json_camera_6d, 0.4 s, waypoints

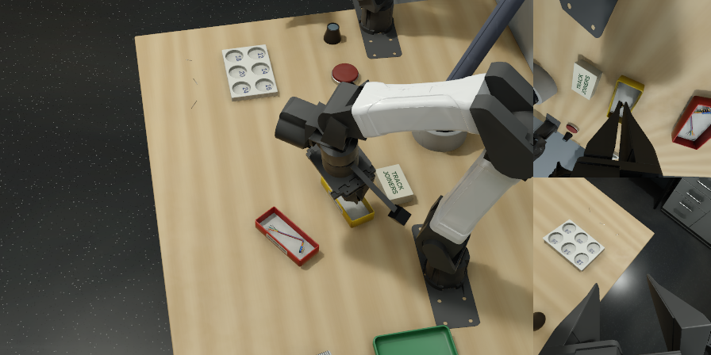R -33 -399 1724, -54 77 34, -80 -60 8, 75. L 150 34 1466, 11 29 95, -82 56 -8, 7. Camera 1223, -1 -62 -78
{"right": {"position": [-0.033, -0.399, 1.724], "rotation": [-0.262, 0.229, -0.937, -0.799, -0.596, 0.078], "gripper": 0.075}, "left": {"position": [0.150, 0.034, 1.466], "rotation": [0.556, 0.775, -0.300, -0.824, 0.560, -0.080], "gripper": 0.007}}

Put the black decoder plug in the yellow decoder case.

{"right": {"position": [-0.033, -0.399, 1.724], "rotation": [-0.262, 0.229, -0.938, -0.800, -0.596, 0.078], "gripper": 0.075}, "left": {"position": [0.152, 0.052, 1.485], "rotation": [0.560, 0.769, -0.308, -0.821, 0.566, -0.079], "gripper": 0.004}}
